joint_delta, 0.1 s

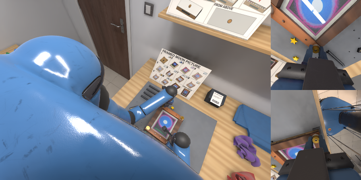R joints -34 -19 122 0 -102 125, 272 -84 70, 0 0 -100, -100 2 0, 23. L joints -16 8 94 0 -102 -125, 472 105 69, 0 0 -100, -63 77 0, 24. Torso joints 732. Base. Camera 79 46 862, 38 35 -86, 68 -74 0

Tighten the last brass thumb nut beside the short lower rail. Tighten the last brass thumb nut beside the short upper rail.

R500500500500500618494 L500500500500500378494 B500500500
